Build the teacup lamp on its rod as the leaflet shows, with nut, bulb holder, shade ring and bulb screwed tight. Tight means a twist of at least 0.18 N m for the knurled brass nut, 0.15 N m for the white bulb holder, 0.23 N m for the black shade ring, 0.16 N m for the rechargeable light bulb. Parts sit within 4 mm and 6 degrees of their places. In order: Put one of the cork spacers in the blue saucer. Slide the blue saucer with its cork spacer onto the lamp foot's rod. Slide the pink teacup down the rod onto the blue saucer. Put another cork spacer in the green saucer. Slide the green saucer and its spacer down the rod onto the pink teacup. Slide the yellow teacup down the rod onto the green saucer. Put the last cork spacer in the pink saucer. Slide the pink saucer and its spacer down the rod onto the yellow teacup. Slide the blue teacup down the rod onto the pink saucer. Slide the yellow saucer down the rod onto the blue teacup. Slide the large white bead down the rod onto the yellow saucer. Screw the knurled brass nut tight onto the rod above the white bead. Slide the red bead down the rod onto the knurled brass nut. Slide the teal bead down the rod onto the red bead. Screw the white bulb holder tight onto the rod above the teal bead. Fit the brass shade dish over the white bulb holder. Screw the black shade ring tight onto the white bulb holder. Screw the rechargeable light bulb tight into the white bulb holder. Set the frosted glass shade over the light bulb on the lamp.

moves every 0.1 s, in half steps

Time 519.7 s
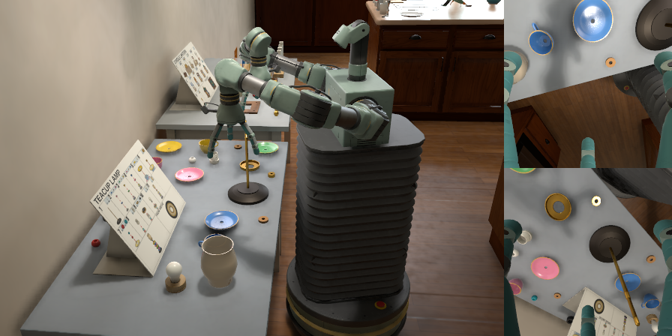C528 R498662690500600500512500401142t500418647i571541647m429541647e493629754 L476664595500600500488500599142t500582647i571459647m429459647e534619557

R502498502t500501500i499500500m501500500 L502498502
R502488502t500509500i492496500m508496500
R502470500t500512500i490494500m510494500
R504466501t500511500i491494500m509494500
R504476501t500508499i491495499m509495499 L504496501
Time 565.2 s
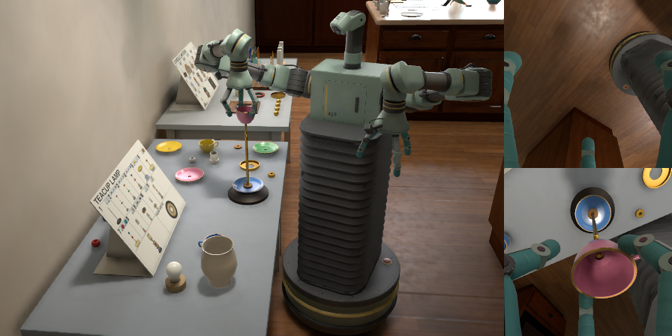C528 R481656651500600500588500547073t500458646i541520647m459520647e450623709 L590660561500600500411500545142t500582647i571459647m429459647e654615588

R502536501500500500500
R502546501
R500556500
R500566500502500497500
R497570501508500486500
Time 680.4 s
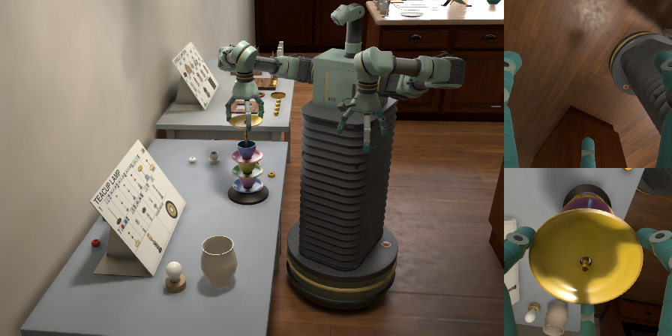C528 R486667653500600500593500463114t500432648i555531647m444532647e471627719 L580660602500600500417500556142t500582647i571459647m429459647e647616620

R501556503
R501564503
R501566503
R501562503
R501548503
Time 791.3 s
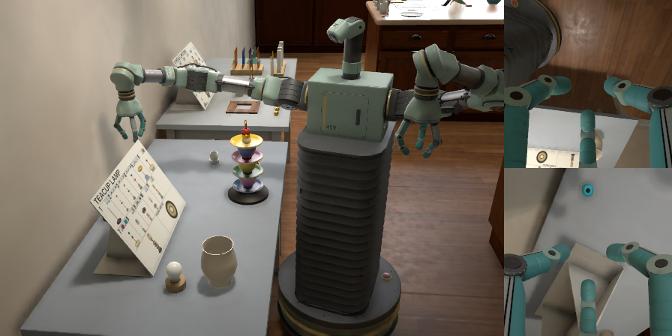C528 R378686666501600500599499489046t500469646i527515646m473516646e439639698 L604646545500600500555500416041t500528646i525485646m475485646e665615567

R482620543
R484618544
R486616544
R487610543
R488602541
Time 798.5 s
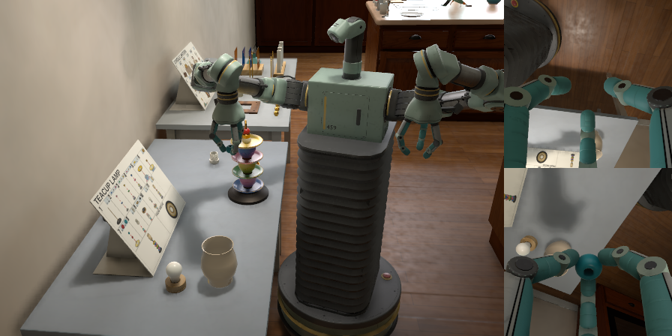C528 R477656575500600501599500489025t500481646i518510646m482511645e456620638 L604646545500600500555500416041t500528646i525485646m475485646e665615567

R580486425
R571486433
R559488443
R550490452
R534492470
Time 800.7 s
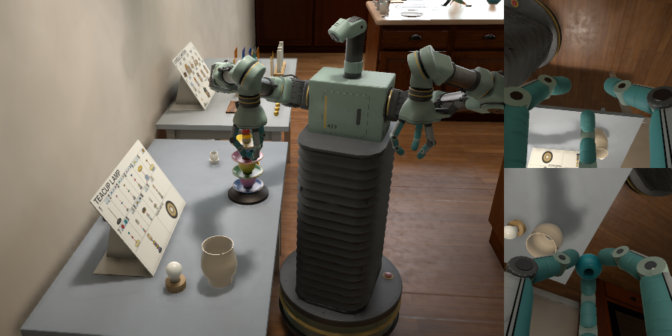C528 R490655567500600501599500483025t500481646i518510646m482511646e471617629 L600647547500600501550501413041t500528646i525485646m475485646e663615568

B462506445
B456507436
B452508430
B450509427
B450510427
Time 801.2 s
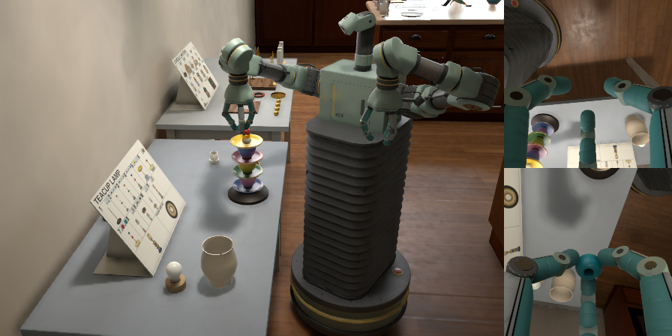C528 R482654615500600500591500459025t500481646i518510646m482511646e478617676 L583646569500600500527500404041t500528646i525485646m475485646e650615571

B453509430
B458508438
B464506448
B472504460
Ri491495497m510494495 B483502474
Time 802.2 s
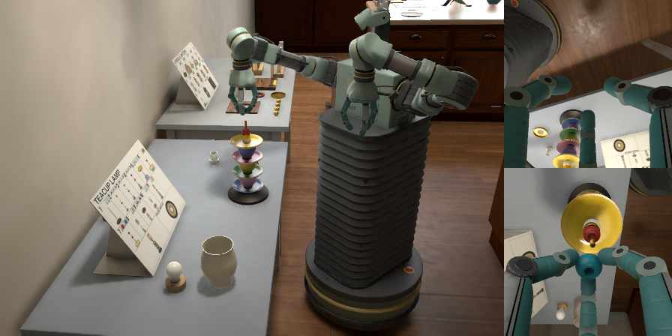C528 R483654652500600501581500441025t500481646i518510646m482511646e496617719 L573646587500600500506500400041t500528646i525485646m475485646e638615577

hold
hold
hold
hold
R504508504
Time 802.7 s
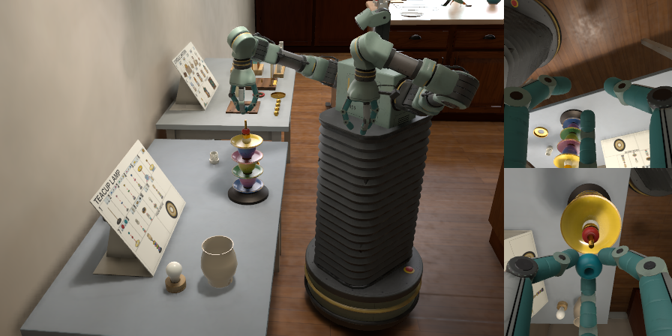C528 R484654653500600500581500441025t500481646i518510646m482511646e496617719 L574646587500600500506500400041t500528646i525485646m475485646e638615577

R508516506 L502496504
R508522506
R504524504
R502516504
hold
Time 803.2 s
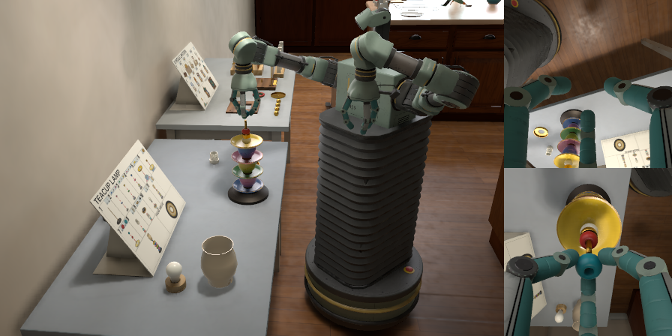C528 R485658653500600500581500442025t500481646i518510646m482511646e494620720 L574646587500600500506500400041t500528646i525485646m475485646e638615577

hold
hold
R502498502i490495495
hold
R500504502
R500514504
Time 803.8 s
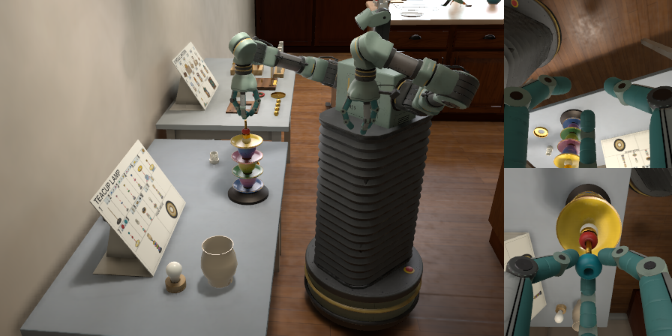C528 R485659653500600500581500441025t500480646i518510646m482510646e494620720 L574646587500600500506500400041t500528646i525485646m475485646e638615577

R500522504
R502524504
R502526504
R502528504
R500530504
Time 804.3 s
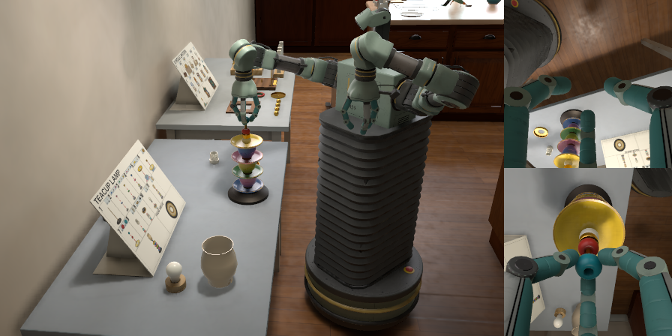C528 R485664653500600500581500441025t500480646i518510646m482510646e492624721 L574646587500600500506500400041t500528646i525485646m475485646e638615577

R500530502
R500526502
R502518502
R502510504
hold
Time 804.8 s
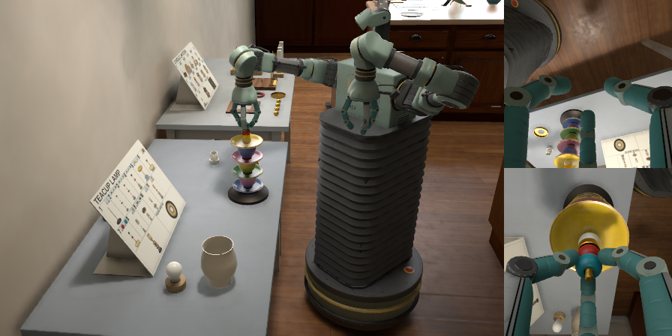C528 R485670653500600500581500441025t500480646i518510646m482510646e491628721 L574646587500600500506500400041t500528646i525485646m475485646e638615577

R502502502t500504499i495498498m505497498
R502500502t500501500i499500500m501500500
Rt500498500i501501500m499501500
Rt500497500i502501500m498501500
Rt500496500i503502500m497502500
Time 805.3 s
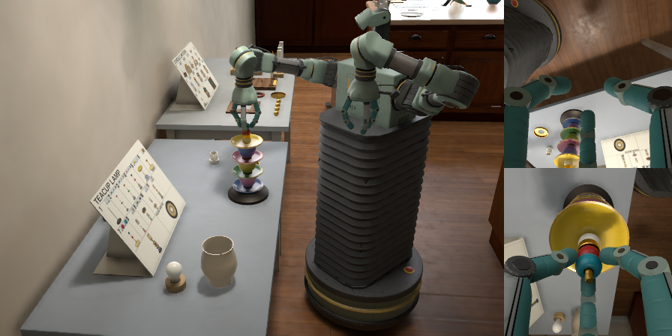C528 R485670653500600500581500441029t500478646i520511646m481512646e490628721 L574646587500600500506500400041t500528646i525485646m475485646e638615577

Rt500494500i505503500m495503500
Rt500495500m495503500
Rt500496500
Ri502501500
Rm499500500
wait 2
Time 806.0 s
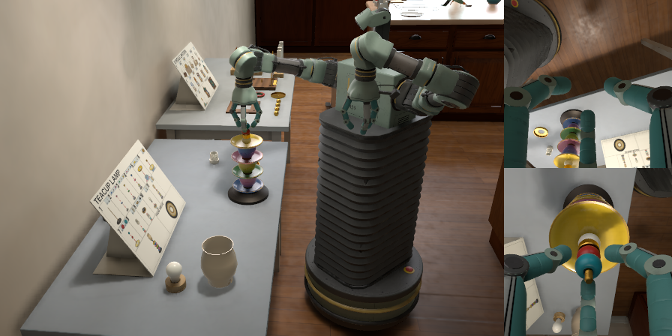C528 R485670653500600500581500441041t500471646i525514646m475514646e490628721 L574646587500600500506500400041t500528646i525485646m475485646e638615577

R500474502
R500450504t500495500i504502500m496502500
R496428512t500492500i507504500m493504500
R489422526
R472430557
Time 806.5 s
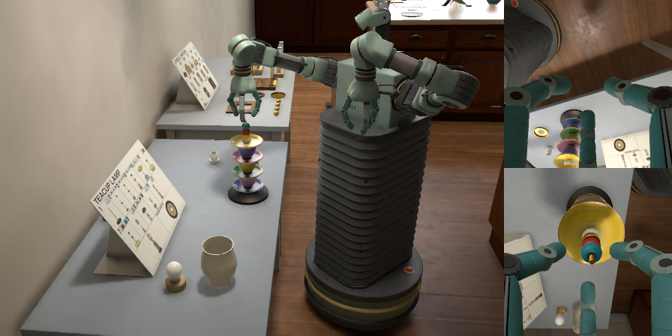C528 R484659656500600500581500442055t500464646i531518646m469518647e493621722 L574646587500600500506500400041t500528646i525485646m475485646e638615577

R455448585
R449492598
R451532594
R458558579500498500500
R466564565
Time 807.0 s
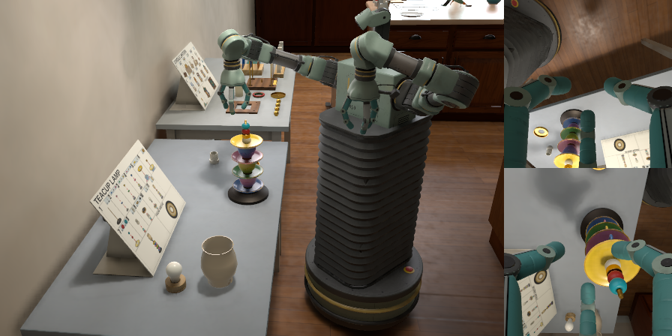C528 R473661674500600500581500442057t500463646i532518646m468518647e490621738 L574646587500600500506500400041t500528646i525485646m475485646e638615577

R472560553
R479552545
R487534530
R495516518
hold
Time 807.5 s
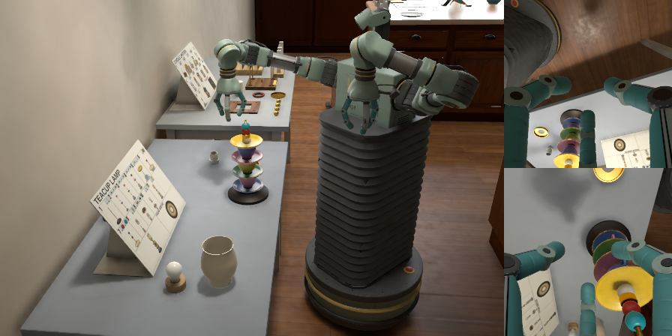C528 R469670681500600500582500442057t500463646i532518646m468518647e487628747 L574646587500600500506500400041t500528646i525485646m475485646e638615577

hold
hold
hold
hold
R504496500
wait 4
R502494502 L502494502
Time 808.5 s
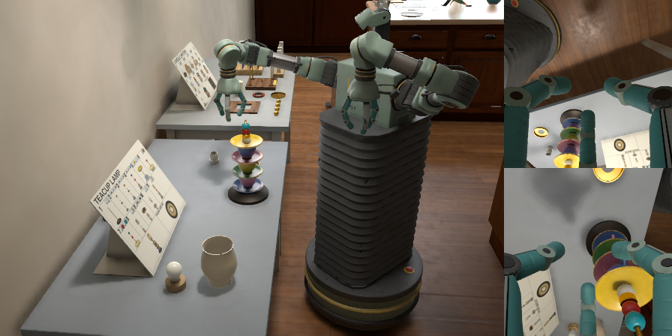C528 R470670681500600500582500442057t500463646i532518646m468518647e487628747 L574646587500600500506500400041t500528646i525485646m475485646e638615577

R502482502e498492494 L502480502e496484500
R502462502e498474492 L502462502e496466500
R502444502e500454492 L502444502e496450500
R502434502e502442492 L502436502e494442502
R502438502e502444492 L502438502e494444502
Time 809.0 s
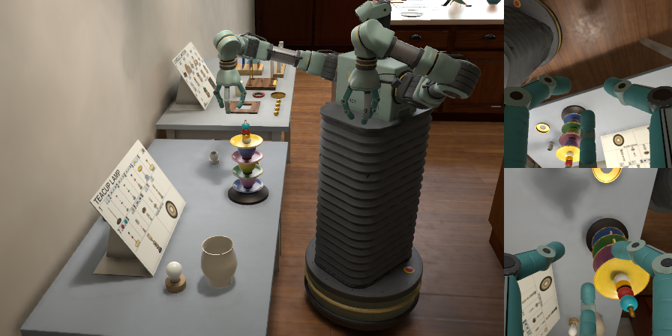C528 R470661681500600500582500442057t500463646i532518646m468518647e487622747 L574637587500600500506500400041t500528646i525485646m475485646e638607577

R502444500e500448494 L502444502e494448500
R502452500e498454494 L502450502e496452498
R502462500e496460496 L502462502e496460494
R502476502 L502478502
hold
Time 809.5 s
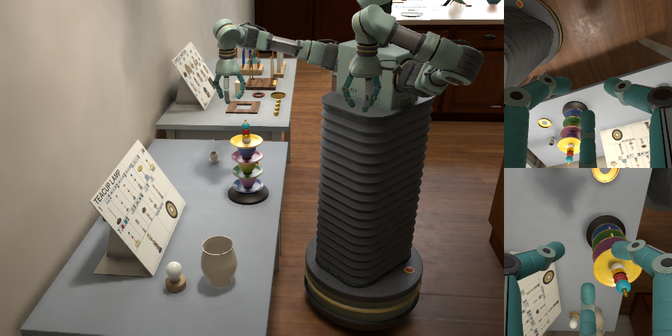C528 R470652681500600500582500442057t500463646i532518646m468518647e487612747 L574628587500600500506500400041t500528646i525485646m475485646e638597577

hold
hold
hold
R500500504
R496516514 L502496502
R489536526
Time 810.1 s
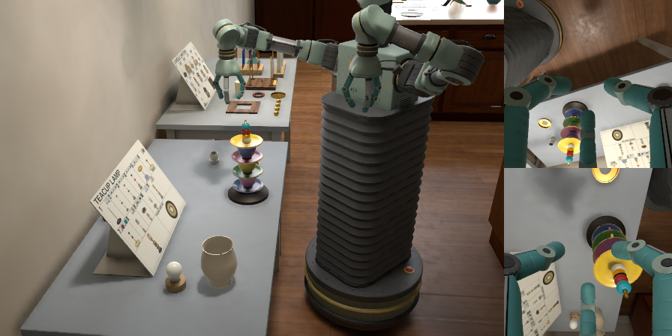C528 R469653681500600500582500442057t500463646i532518646m468518647e487612747 L574629587500600500506500400041t500528646i525485646m475485646e638597577

R481556539
R475568547
R472584555
R468596563
R466604569
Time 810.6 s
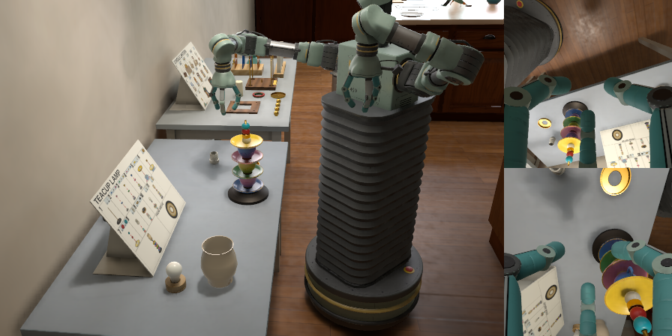C528 R464669691500600500582500442057t500463646i532518646m468518647e486622757 L574628587500600500506500400041t500528646i525485646m475485646e638597577

R464608571
R464608573
R464610571
R462608571
R464608571
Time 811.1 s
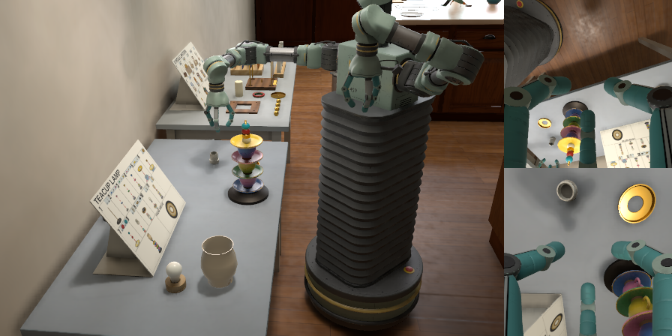C528 R456691704500600500582500442057t500463646i532518646m468518647e487635769 L574628587500600500506500400041t500528646i525485646m475485646e638597577

R466604567
R468596563
R474584555
R477572545
R485564534
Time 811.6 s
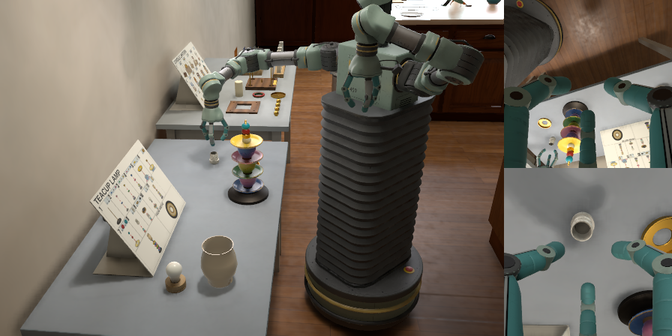C528 R449714719500600500582500442057t500463646i532518646m468518647e490644775 L574628588500600500506500400041t500528646i525485646m475485646e638597577

R489554526
R495536516
hold
hold
hold
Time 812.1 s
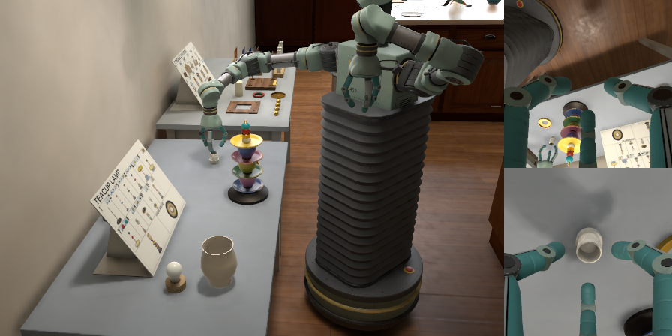C528 R447722722500600500582500442057t500463646i532518646m468518647e490648776 L574628587500600500506500400041t500528646i525485646m475485646e638597577

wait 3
R504496498
hold
hold
R502496500
hold
hold
R502512500
R502530500
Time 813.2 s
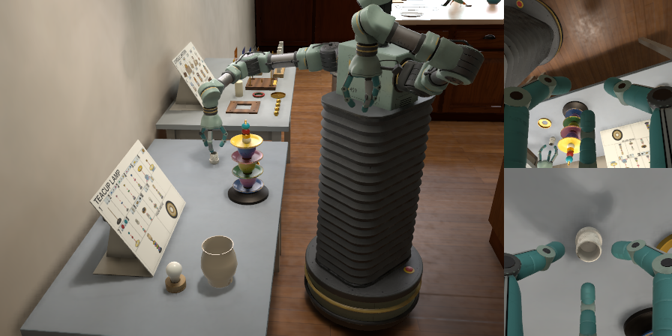C528 R447722722500600500582500442057t500463646i532518646m468518647e490648776 L574628587500600500506500400041t500528646i525485646m475485646e638597577

R504544500
R504550500
R504550500
R504546500
R502536502
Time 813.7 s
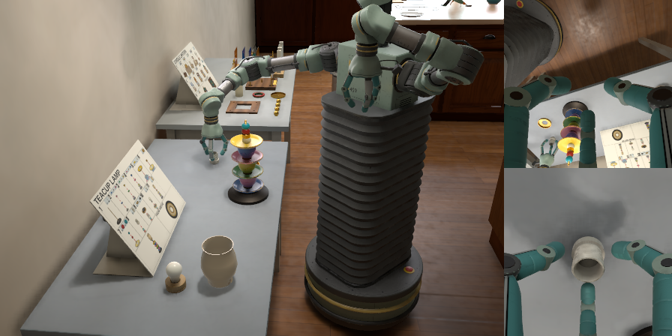C528 R447733722500600500582500442057t500463646i532518646m468518647e491653774 L574628587500600500506500400041t500528646i525485646m475485646e638597577

R504526502
R502518500
R504514500t500503500i497498500m504498500
R502508500t500511500i490494500m510494500
R502504500t500511500m510494500
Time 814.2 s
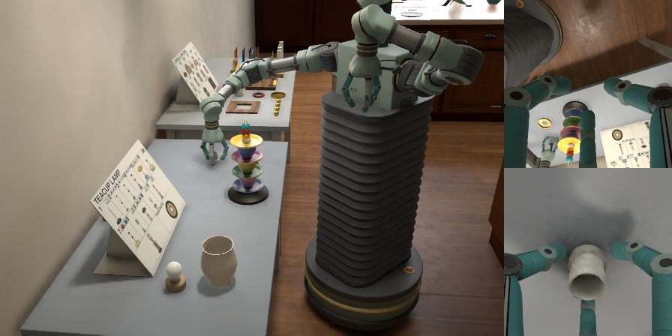C528 R447738722500600500582500442050t500467646i529517646m471516647e491656773 L574628587500600500506500400041t500528646i525485646m475485646e638597577

Rt500511500i490494500m510495500
Rt500502500i497498499m504498499
Rt500505497i492496496m508495496
Rt500509495i487493493m513492493
Rt500510496i487493494
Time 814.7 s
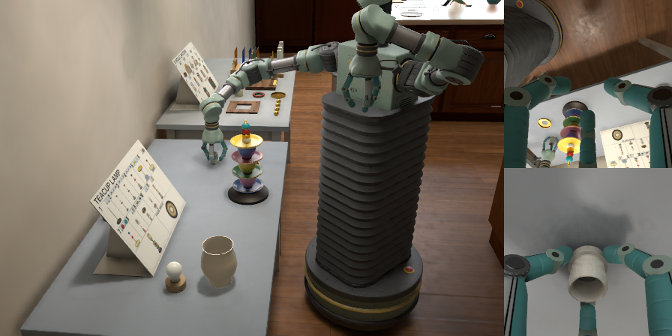C528 R447738722500600500582500442037t500473646i523513646m477513646e491656772 L574628587500600500506500400041t500528646i525485646m475485646e638597577

R502496502i488494495
Ri489494496
hold
hold
R502484500
